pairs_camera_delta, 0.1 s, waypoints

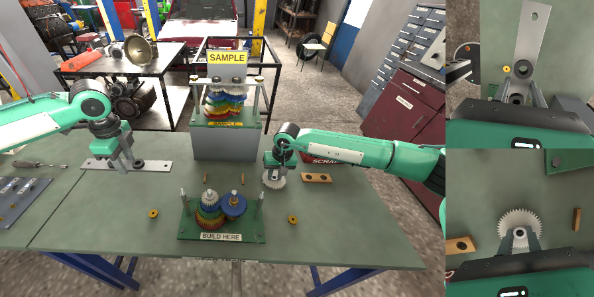R 207 113 720, 0 73 68, -100 -3 3, 28. L -284 46 532, 0 73 68, 4 -68 73, 39. Base. Camera 605, 0 -73 -68

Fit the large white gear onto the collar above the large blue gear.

R: position x=-30 y=-45 z=-69 rotation rx=+0.2 ry=+0.2 rz=+0.2 grip=-27 | L: position x=-1 y=-1 z=-2 rotation rx=+0.2 ry=-0.1 rz=+0.0 grip=-10 | base forward=+0 left=+0 turn_left=+0.0
